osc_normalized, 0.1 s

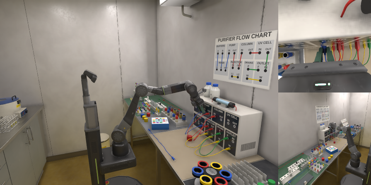R 686 -256 223, 48 -1 -88, -2 -100 0, 13. Base. Camera -111 -1290 683, 26 94 -23, 96 -28 -4

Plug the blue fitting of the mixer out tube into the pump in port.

[0.013, 0.000, -0.001, 0.000, 0.000, 0.000, 1.00, 0.000, 0.000, 0.000]
